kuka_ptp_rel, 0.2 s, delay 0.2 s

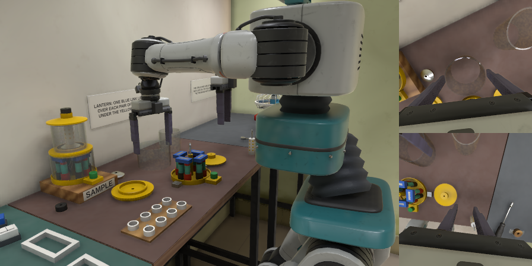R joints 115 59 -114 124 -81 82 -119, 371 -249 138, 0 0 -100, -1 -100 0, 47. L joints 90 -6 -101 48 -83 82 -141, 548 -38 70, 0 0 -100, -26 -97 0, 128. Torso joints 307. Base. Camera -83 740 367, 48 -84 -25, -87 -49 -2

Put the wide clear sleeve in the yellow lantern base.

L: PTP_REL {A1 -0.04, A2 -0.06, A3 -0.01, A4 -0.07, A5 0.01, A6 0.02, A7 -0.03}
L: GRIP(111.6)
